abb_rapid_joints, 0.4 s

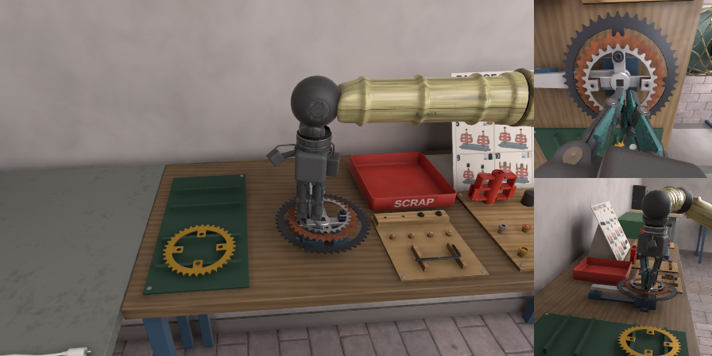R joints 114 29 82 104 112 89 11, 677 2 92, -1 0 -100, -88 48 1, 8. Torso joints 431. Camera 119 229 558, 81 -20 -55, -25 -97 -2
MoveAbsJ [114.5,29.5,81.6,103.6,111.9,88.9,10.9], vmax, fine, tool0;
g_MoveTo 7.6;
Set_torso [431.5];

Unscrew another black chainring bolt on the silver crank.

MoveAbsJ [110.8,29.5,85.6,102.2,108.8,91.8,-36.7], vmax, fine, tool0;
g_MoveTo 0.0;
